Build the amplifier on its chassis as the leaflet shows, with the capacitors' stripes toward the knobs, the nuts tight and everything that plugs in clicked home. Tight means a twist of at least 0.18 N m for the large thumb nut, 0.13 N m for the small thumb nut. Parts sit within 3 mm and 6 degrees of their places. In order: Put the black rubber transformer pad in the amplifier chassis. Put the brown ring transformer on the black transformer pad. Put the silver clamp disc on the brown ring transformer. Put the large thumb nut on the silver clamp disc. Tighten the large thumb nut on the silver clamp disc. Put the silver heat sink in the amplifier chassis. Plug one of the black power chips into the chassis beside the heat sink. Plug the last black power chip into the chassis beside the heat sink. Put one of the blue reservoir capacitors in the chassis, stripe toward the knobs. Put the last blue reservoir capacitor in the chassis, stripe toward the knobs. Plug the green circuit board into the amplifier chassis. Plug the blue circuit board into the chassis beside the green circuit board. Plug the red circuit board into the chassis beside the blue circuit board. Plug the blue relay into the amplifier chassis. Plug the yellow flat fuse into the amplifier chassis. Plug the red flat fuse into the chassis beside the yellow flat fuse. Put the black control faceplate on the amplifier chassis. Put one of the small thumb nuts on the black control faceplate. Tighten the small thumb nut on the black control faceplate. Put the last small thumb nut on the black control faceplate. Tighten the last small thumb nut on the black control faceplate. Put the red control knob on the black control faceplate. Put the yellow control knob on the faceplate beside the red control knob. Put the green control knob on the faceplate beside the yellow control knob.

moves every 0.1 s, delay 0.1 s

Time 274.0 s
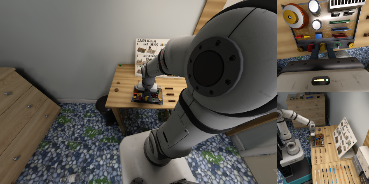C550 R514630343500600500599500488028e529515270 E486550

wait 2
R500493500
R500485500
R499480502
R497479506500500500503
R490484519501500500500
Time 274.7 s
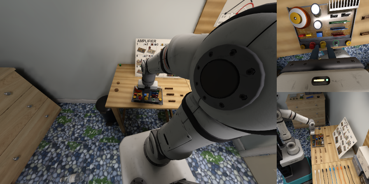C550 R513624344500600500599500488028e529515267 E486550

R483490532502500499500
R477496543502500499500
R474499548503500500500
R473500550503500500500
R473500550503499500500
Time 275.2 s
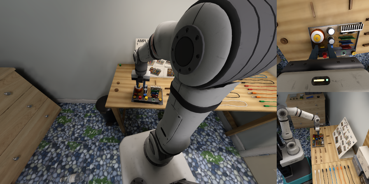C550 R503620363501600504599500488031e526515280 E486550

R473500550504500500500
R473500550504500500500
R473500550504500500500
R473500551
R473499550503500500500
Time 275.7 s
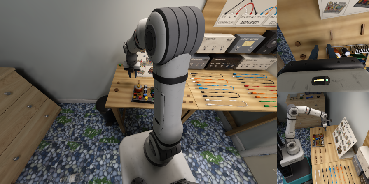C550 R488620389502600509599499488031e517520303 E486550

R473499551504500500500
R473500550504500500500
R473500550504500500500
R473500550504500500500
R473499550
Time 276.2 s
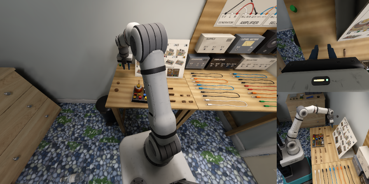C550 R474620416502599514599499488031e507531323 E486550

R473501551503500500500
R473503551504499500500
R473506549504499500500
R474511547504500500500
R479519539
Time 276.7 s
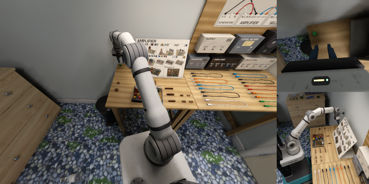C550 R460622442503598519599500489031e496552343 E486550

R485524529503500500500
R493521516
R497515506
R500507501
hold
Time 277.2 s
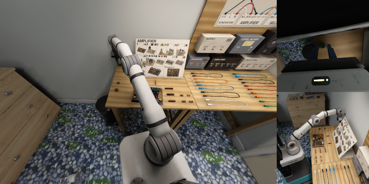C550 R454632452503597522599500488031e491572354 E486550

hold
hold
hold
R500504500
R499508500
R499512500
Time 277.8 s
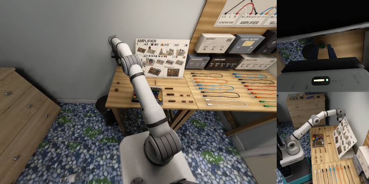C550 R454633452503597522599500488031e491571354 E486550

R500513500501500500492
R500511500
R500507500
hold
hold
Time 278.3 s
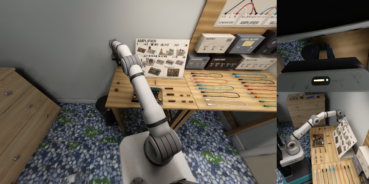C550 R454639452503597523599500488023e490572354 E486550

hold
R500499500500500500486
hold
hold
hold
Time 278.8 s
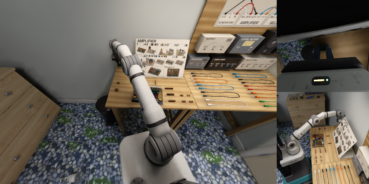C550 R454639452503597523599500488018e491572354 E486550

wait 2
R500493499
R501484498
R504471493499503500500
R510465485499507500500
R518467472499509501500
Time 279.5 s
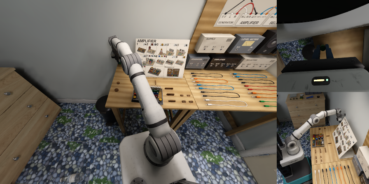C550 R455631450503597522599500485018e491569353 E486550

R526474461499510501500
R530483454499510500500
R531489453499510499500
R532494452499510499500
R532497452499511500500
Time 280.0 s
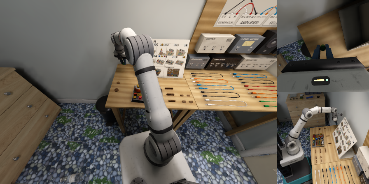C550 R469620429507598521595501468018e500543335 E486550

R532499451499511500500
R531500452499510499500
R531500452499510499500
R531500452499511500500
R532499452499511500500
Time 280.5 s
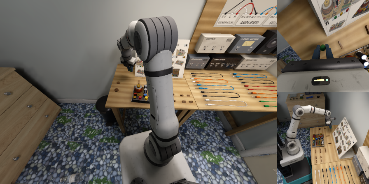C550 R486620404510598519587500451018e511526315 E486550

R532500452499510499500
R531500452499510499500
R531500452499510499500
R531500452500510499500
R532500452500510499500
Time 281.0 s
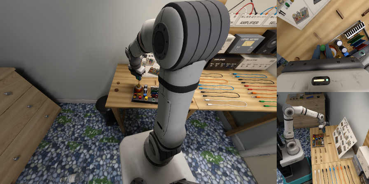C550 R502620378514598516576500436018e520517294 E486550

R531499452500511499500
R531499453500511499500
R531500453500510499500
R531502454500510499500
R527507460500509499500
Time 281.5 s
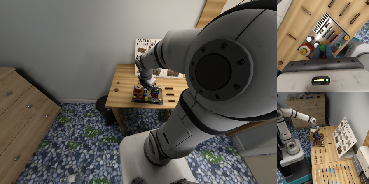C550 R519620353518597515563500422018e529515270 E486550

R521511468500507499500
R512512481499505500500
R505511492499503500500
R501508499
R500503500
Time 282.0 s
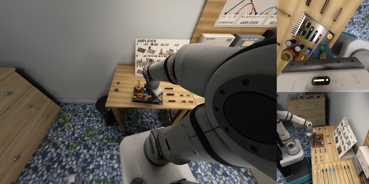C550 R527626341520597512555499416018e531515259 E486550

hold
hold
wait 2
R500502500
R500506500
R500510500
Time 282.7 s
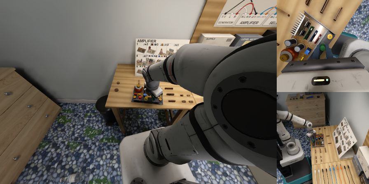C550 R527626341520597512555500417018e531515260 E486550

R499511500
R500509500
R500506500
R500503500
hold
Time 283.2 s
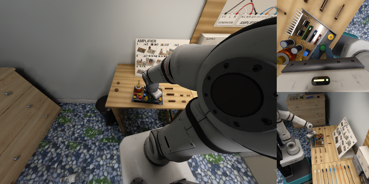C550 R527630341520597512555500417018e530515263 E486550

R500502500500500500500
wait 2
R500501500
R500500500500500500515
R500500500500500500506
hold
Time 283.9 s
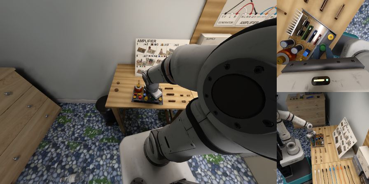C550 R527630341519597513555500417024e530515262 E486550

hold
hold
hold
hold
hold
R499493500
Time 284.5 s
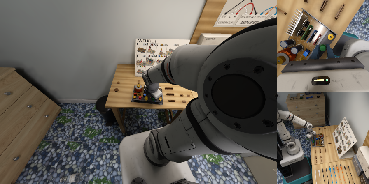C550 R527630341519597513555500417024e530515262 E486550

R499483500500500501500
R499468500498500504500
R498456500495500507536
R497450504493500509500
R496452508493500510500
